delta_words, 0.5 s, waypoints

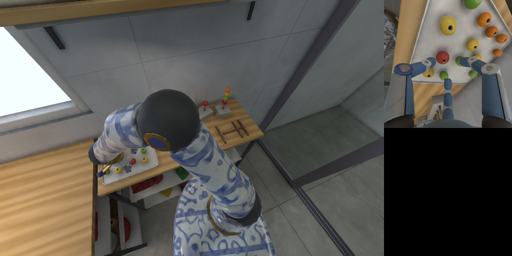R -302 627 276, -12 93 34, -33 -36 87, 54, tips 0 -35 147, 30 17 146, -30 18 147. Base. Camera 698, 0 81 58, 100 0 0

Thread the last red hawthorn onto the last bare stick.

R down 4 near 1 tipaway 0 close 1i500500500m500500500 B500500500
